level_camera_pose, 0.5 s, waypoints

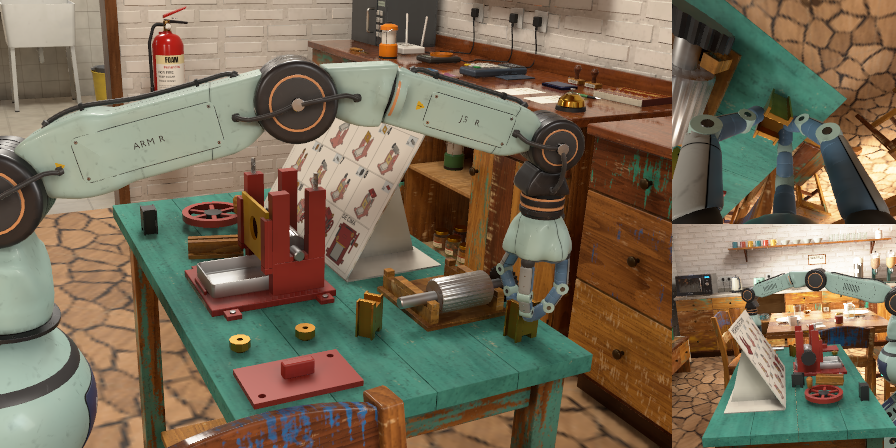R 291 489 1013, 0 100 0, 49 0 -87, 14, tips 0 -33 145, 6 3 145, -3 4 145. Base. Camera 540, 1 34 94, 100 -2 0
R573622503500600500549500413014t500500500i500500500m500500500 B500500500

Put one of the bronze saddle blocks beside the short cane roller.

R568607508498600501570502429039t500537480i461477455m539477452
